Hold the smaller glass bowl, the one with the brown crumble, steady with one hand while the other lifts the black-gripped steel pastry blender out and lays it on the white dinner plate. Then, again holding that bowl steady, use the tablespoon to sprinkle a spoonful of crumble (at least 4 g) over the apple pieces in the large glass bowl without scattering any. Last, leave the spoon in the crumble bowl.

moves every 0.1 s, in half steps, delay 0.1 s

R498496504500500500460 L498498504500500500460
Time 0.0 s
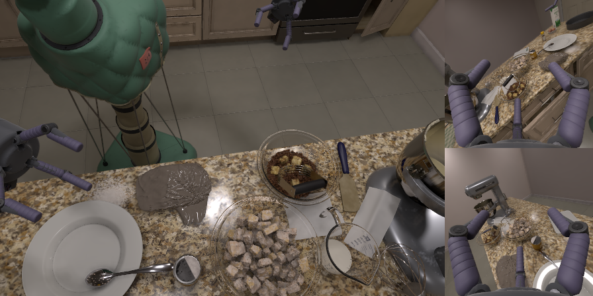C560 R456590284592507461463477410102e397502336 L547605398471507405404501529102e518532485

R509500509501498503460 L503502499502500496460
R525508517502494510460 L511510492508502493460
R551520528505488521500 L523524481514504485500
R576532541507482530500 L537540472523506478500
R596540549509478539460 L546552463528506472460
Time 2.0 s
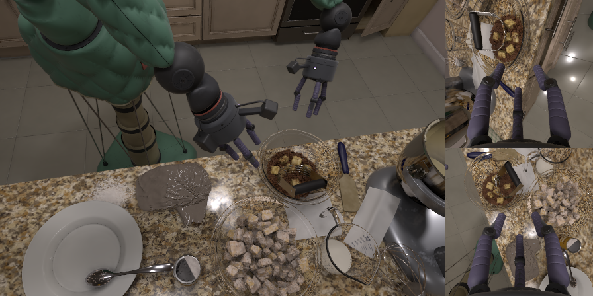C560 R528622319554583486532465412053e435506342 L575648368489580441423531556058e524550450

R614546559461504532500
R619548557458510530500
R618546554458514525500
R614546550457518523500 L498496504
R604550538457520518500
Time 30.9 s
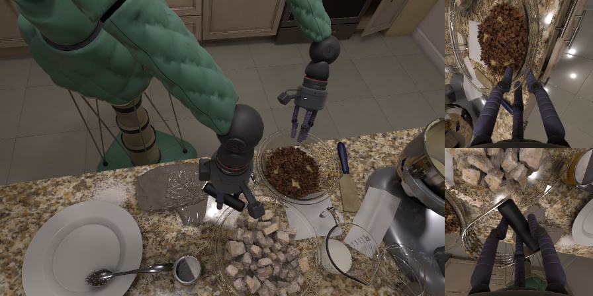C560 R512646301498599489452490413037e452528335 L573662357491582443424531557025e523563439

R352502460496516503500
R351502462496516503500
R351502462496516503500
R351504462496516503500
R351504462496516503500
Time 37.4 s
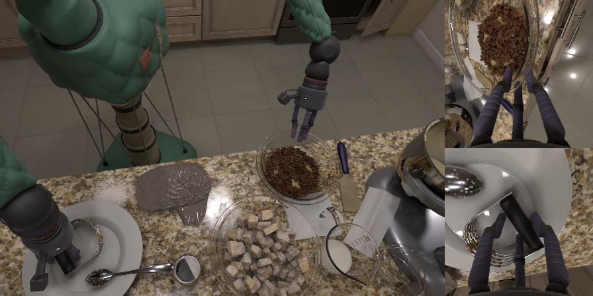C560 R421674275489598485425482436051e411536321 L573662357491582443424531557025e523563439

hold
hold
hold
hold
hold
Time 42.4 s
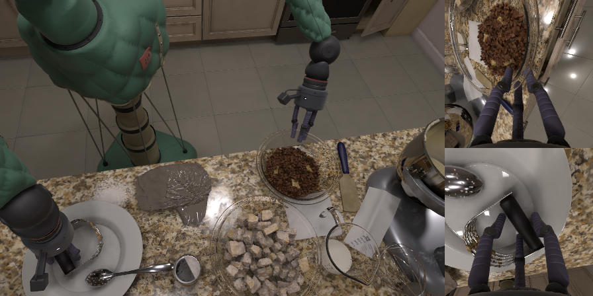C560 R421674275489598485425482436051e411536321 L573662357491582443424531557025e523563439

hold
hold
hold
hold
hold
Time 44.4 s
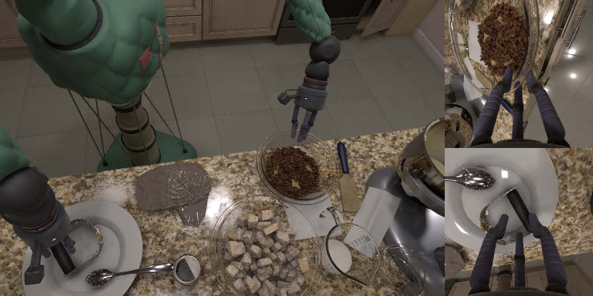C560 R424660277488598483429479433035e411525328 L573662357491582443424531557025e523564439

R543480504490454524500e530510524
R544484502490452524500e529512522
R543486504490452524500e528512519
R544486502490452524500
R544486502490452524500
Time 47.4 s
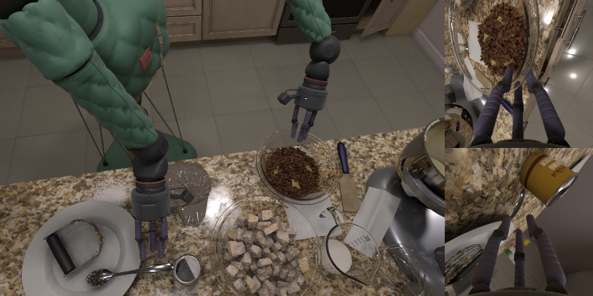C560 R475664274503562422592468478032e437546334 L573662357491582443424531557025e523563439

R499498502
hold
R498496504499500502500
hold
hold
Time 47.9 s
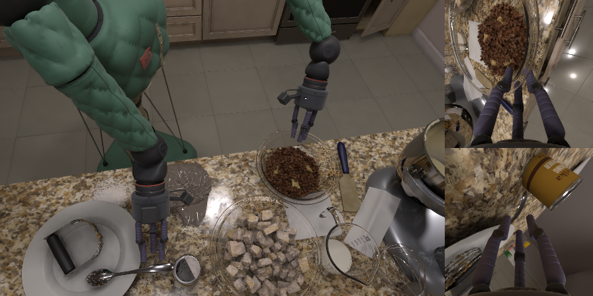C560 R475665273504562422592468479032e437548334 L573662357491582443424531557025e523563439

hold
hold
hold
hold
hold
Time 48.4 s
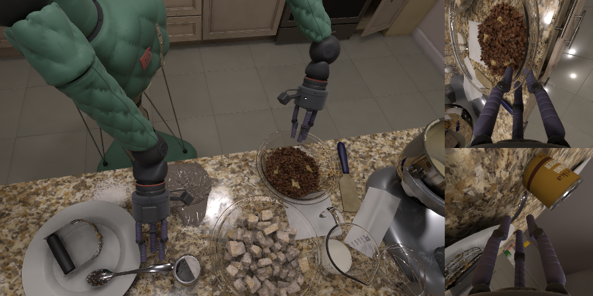C560 R475665273504562422593468479032e437548334 L573662357491582443424531557025e523563439

hold
hold
hold
hold
hold
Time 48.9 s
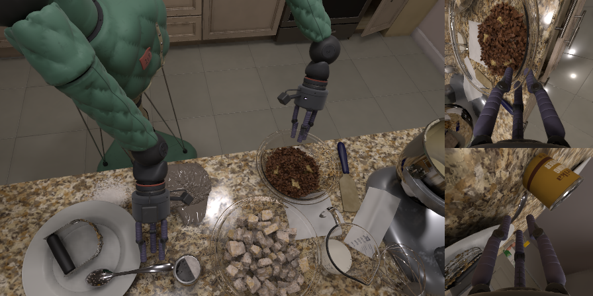C560 R475665273504562422593468479032e437548334 L573662357491582443424531557025e523563439

hold
hold
hold
hold
hold
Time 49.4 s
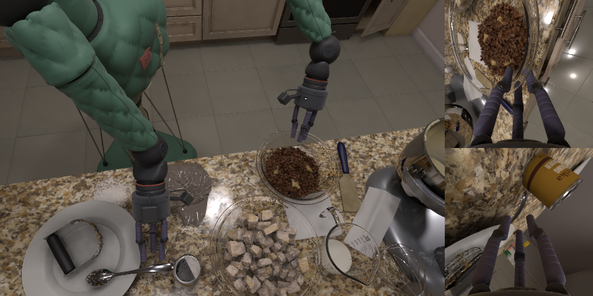C560 R475665273504562422593468479032e437548334 L573662357491582443424531557025e523563439

hold
hold
hold
hold
hold
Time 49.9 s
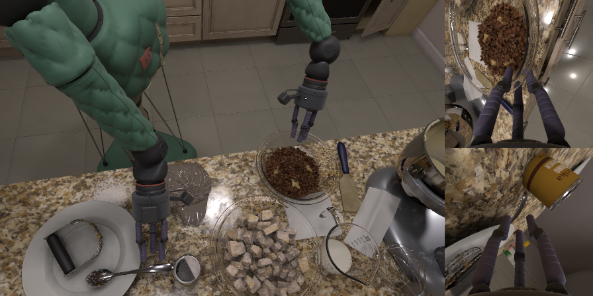C560 R475665273504562422593468479032e437548334 L573662357491582443424531557025e523563439

hold
hold
hold
hold
hold
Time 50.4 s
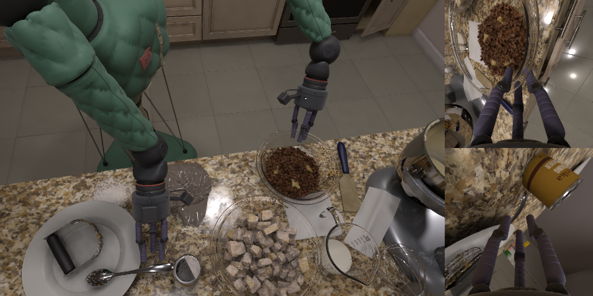C560 R475665273504562422593468479032e437548334 L573662357491582443424531557025e523563439

hold
hold
hold
hold
hold
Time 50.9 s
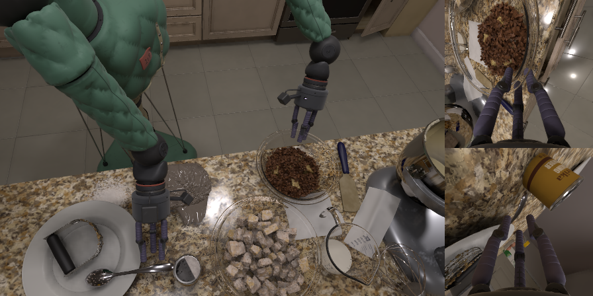C560 R475665273504562422593468479032e437548334 L573662357491582443424531557025e523563439

hold
hold
hold
hold
hold
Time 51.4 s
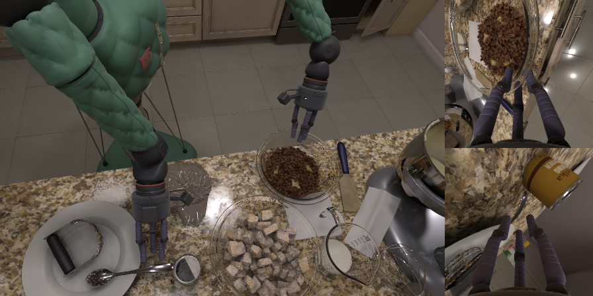C560 R475665273504562422593468479032e437548334 L573662357491582443424531557025e523563439

hold
hold
hold
hold
hold
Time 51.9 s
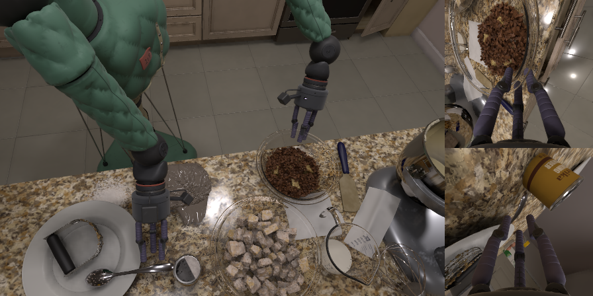C560 R475665273504562422593468479032e437548334 L573662357491582443424531557025e523563439

hold
hold
hold
hold
hold
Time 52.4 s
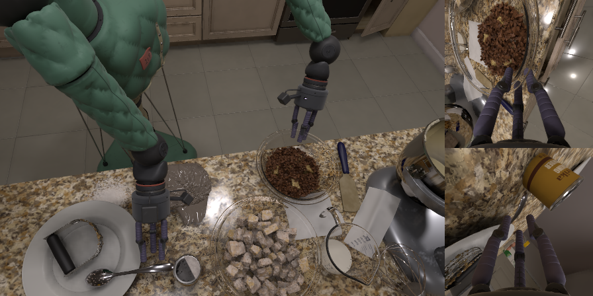C560 R475665273504562422593468479032e437548334 L573662357491582443424531557025e523563439

hold
hold
hold
hold
hold
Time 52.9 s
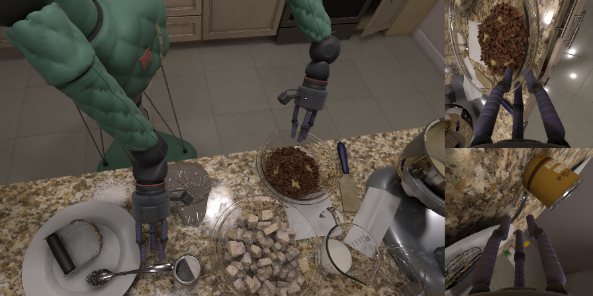C560 R475665273504562422593468479032e437548334 L573662357491582443424531557025e523563439

hold
hold
hold
hold
hold
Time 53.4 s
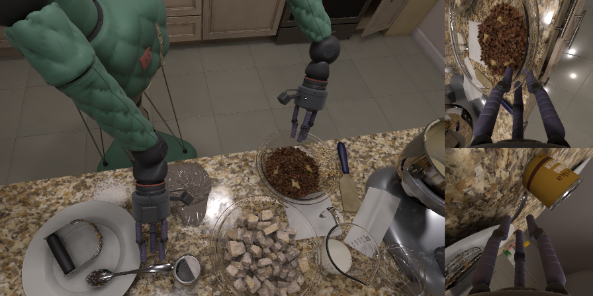C560 R475665273504562422593468479032e437548334 L573662357491582443424531557025e523563439

hold
hold
hold
hold
hold
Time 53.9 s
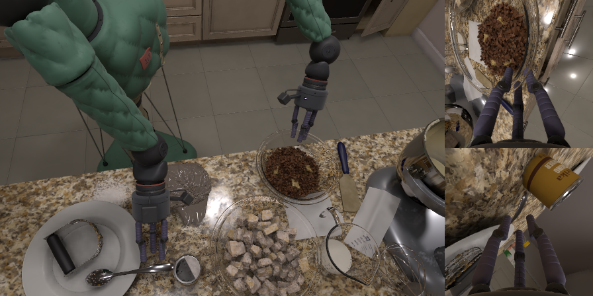C560 R475665273504562422593468479032e437548334 L573662357491582443424531557025e523563439

hold
hold
hold
hold
hold
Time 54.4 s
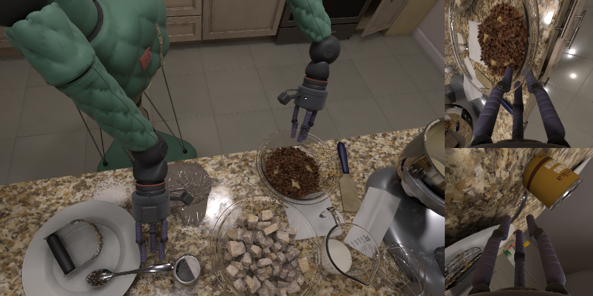C560 R475665273504562422593468479032e437548334 L573662357491582443424531557025e523563439

hold
hold
hold
hold
hold
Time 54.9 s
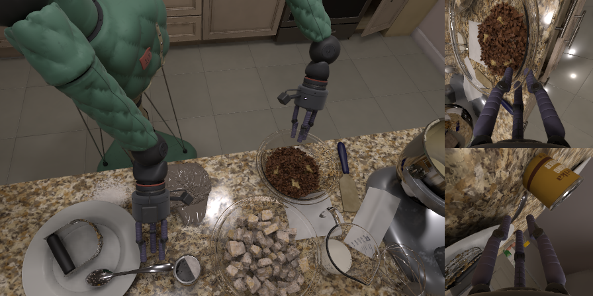C560 R475665273504562422593468479032e437548334 L573662357491582443424531557025e523563439

hold
hold
hold
hold
hold
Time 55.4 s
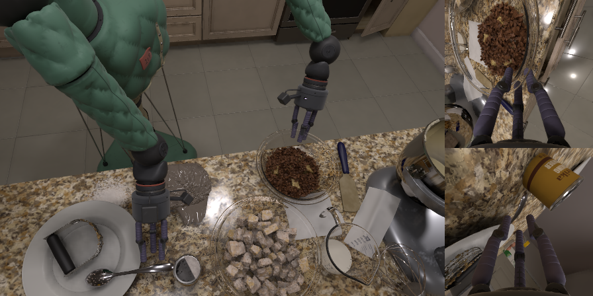C560 R475665273504562422593468479032e437548334 L573662357491582443424531557025e523563439

hold
hold
hold
hold
hold
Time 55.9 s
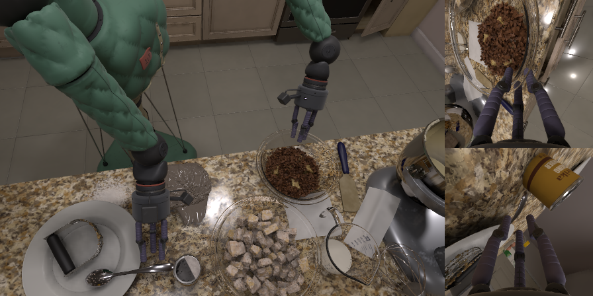C560 R475665273504562422593468479032e437548334 L573662357491582443424531557025e523563439

hold
hold
hold
R498508490500496500500
R499518479500494500500
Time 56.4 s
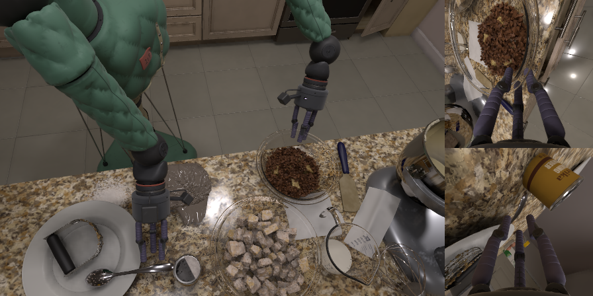C560 R475665273504562422593468479032e437548334 L573662357491582443424531557025e523563439

R500526469500492500500
R499526466
R501520467
R501516471500496500500
R501510476
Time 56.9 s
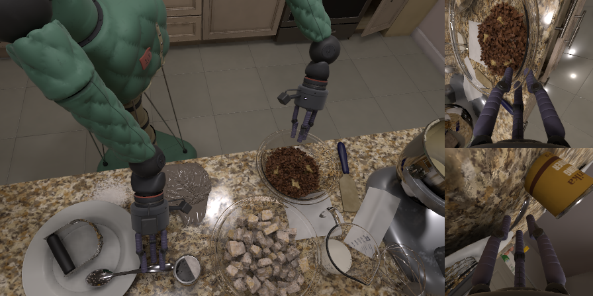C560 R475670268506562422593468483032e437552331 L573662357491582443424531557025e523563439

R500506478
R499504484
hold
hold
R499496502500500500468
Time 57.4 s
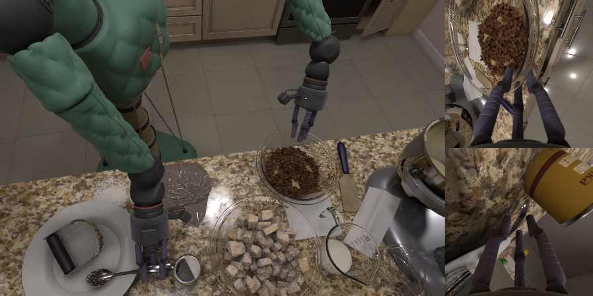C560 R475672263507562422594468484032e437555329 L573662357491582443424531557025e523563439

hold
hold
hold
hold
hold
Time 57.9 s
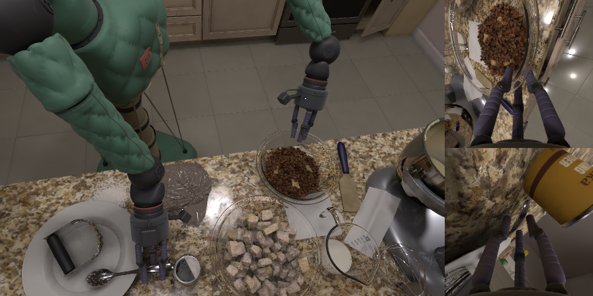C560 R475672263507562422594469484028e437555329 L573662357491582443424531557025e523563439

hold
hold
hold
hold
hold
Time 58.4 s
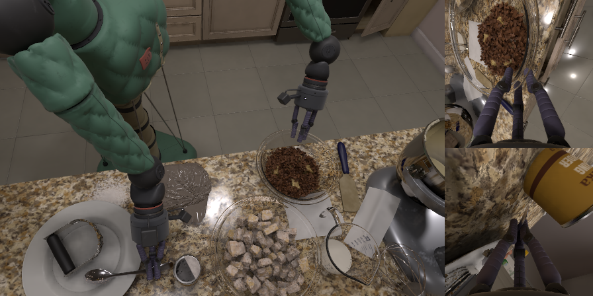C560 R475672263507562422594469484006e437555329 L573662357491582443424531557025e523563439

R499476502495500497500
R497456501489502495500
R496438500476502490500
R494432499465504484500
R494430499456504480500
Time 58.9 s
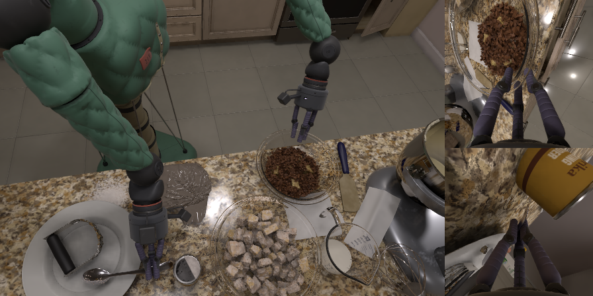C560 R475668263508559419593466485006e436553330 L573662357491582443424531557025e523563439

R494428499453506478500
R491426500450506479500
R493424501450506479500
R496420507452506475500
R503414513455506470500
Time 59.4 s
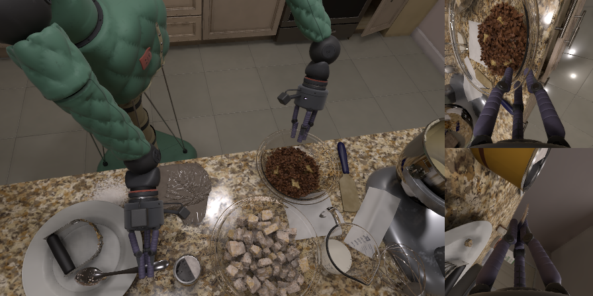C560 R474655263511531406587451494006e435555334 L573662357491582443424531557025e523563439

R512408529466504462500e510490512
R525402542476504454500
R536400557490502450500
R544402563500502448500e518434532
R547406567504500448500e518430532
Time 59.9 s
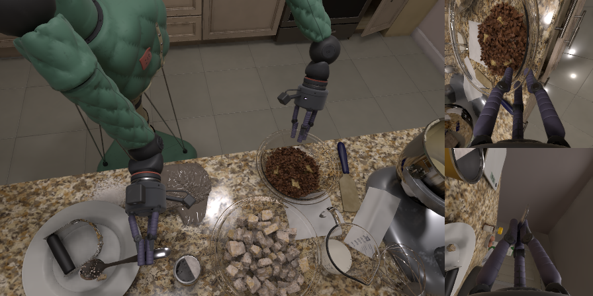C560 R477638268513508401572430504006e436552338 L573662357491582443424531557025e523563439

R548412568507500447500e517432533
R549418566508500446500
R551424567510500446500
R552430565510500446500
R554436566509498448500
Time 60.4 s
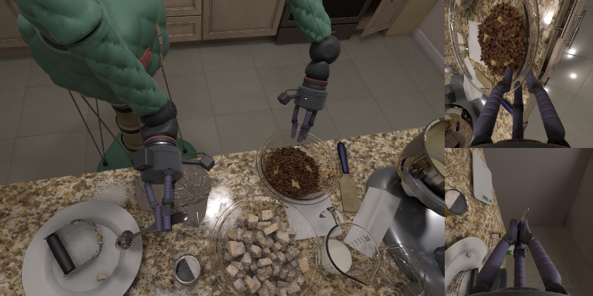C560 R486622280515507401543410500006e438539345 L573662357491582443424531557025e523564439

R554444566509498448500
R555450564510498446500
R556456562511500447500
R556462562511500447500
R557468561511500447500
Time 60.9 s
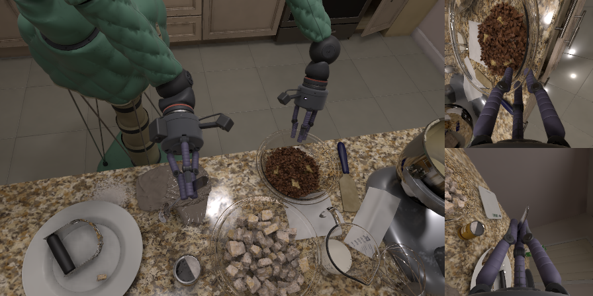C560 R497612292518508402509401494006e440532353 L573662357491582443424531557025e523564439

R557476559511500447500e533494524
R557484556511500447500e540498518
R558492554511500447500
R556500553511500447500
R555506551513500448500
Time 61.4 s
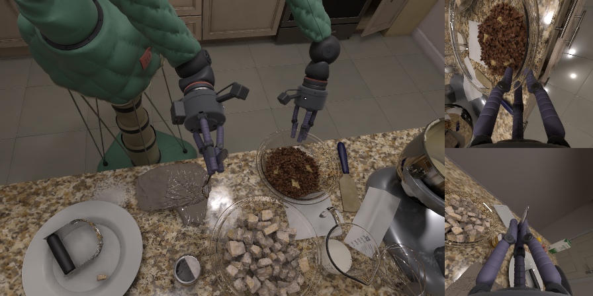C560 R508608303521509403474404486006e445531358 L573662357491582443424531557025e523563439

R556516549513498448500
R555522546513498448500
R556532544514498446500
R554538544516500447500e553546520
R555544542515500449500e559546517
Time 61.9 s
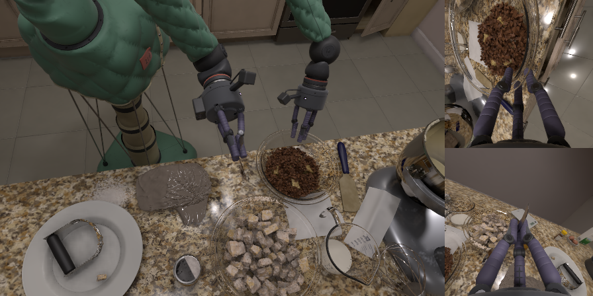C560 R519611312524509403443421478006e452536362 L573662357491582443424531557025e523563439

R551544540514500451500e557546516
R543538534512500459500
R534530526510500467500
R519516516
R509506509
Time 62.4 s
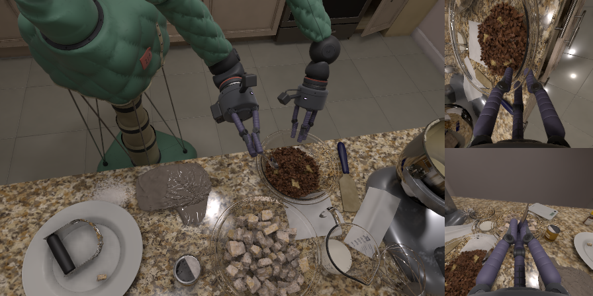C560 R529620318527509404422444473006e461544366 L573662357491582443424531557025e523563439

hold
hold
hold
hold
hold
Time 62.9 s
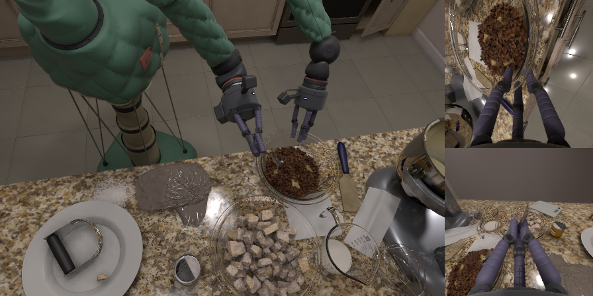C560 R530621319527510404420448472006e462545366 L573662357491582443424531557025e523563439

hold
hold
hold
hold
hold
